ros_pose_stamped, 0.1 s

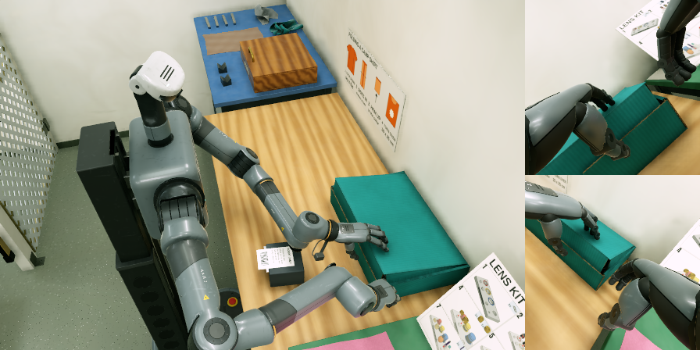R 526 -375 112, -2 20 -98, 97 24 3, 58, tips 16 10 124, 27 84 125, 6 84 125, -16 84 121. L 586 -220 116, 49 -12 -86, -84 18 -51, 79, tips 17 0 124, 28 -97 125, 6 -96 124, -17 -92 121. Base. Camera 150 -935 1214, 13 71 -69, 97 -23 -6
right_pose: {position: {x: 0.5258, y: -0.3752, z: 0.1121}, orientation: {x: -0.612, y: -0.785, z: -0.070, w: 0.070}}
right_gripper: {position: 0.0576}
right_thumb: {thumb_x: 0.0163, thumb_y: 0.0097, thumb_z: 0.1235}
right_index: {index_x: 0.0269, index_y: 0.0838, index_z: 0.1246}
right_middle: {middle_x: 0.0056, middle_y: 0.0836, middle_z: 0.1249}
right_ring: {ring_x: -0.0159, ring_y: 0.0838, ring_z: 0.1206}
left_pose: {position: {x: 0.5860, y: -0.2202, z: 0.1160}, orientation: {x: -0.604, y: 0.752, z: -0.208, w: 0.161}}
left_gripper: {position: 0.0794}
left_thumb: {thumb_x: 0.0172, thumb_y: -0.0004, thumb_z: 0.1238}
left_index: {index_x: 0.0281, index_y: -0.0967, index_z: 0.1252}
left_middle: {middle_x: 0.0056, middle_y: -0.0959, middle_z: 0.1244}
left_ring: {ring_x: -0.0166, ring_y: -0.0916, ring_z: 0.1208}
base: {forward: 0.0000, left: 0.0000, turn_left: 0.000}

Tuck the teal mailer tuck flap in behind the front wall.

right_pose: {position: {x: 0.5260, y: -0.3752, z: 0.1119}, orientation: {x: -0.612, y: -0.785, z: -0.070, w: 0.070}}
right_gripper: {position: 0.0577}
right_thumb: {thumb_x: 0.0164, thumb_y: 0.0096, thumb_z: 0.1235}
right_index: {index_x: 0.0273, index_y: 0.0832, index_z: 0.1244}
right_ring: {ring_x: -0.0154, ring_y: 0.0840, ring_z: 0.1206}
left_pose: {position: {x: 0.5850, y: -0.2206, z: 0.1094}, orientation: {x: -0.606, y: 0.754, z: -0.199, w: 0.155}}
left_gripper: {position: 0.0782}
left_thumb: {thumb_x: 0.0173, thumb_y: -0.0012, thumb_z: 0.1238}
left_index: {index_x: 0.0279, index_y: -0.0947, index_z: 0.1255}
left_middle: {middle_x: 0.0056, middle_y: -0.0949, middle_z: 0.1246}
left_ring: {ring_x: -0.0162, ring_y: -0.0912, ring_z: 0.1208}
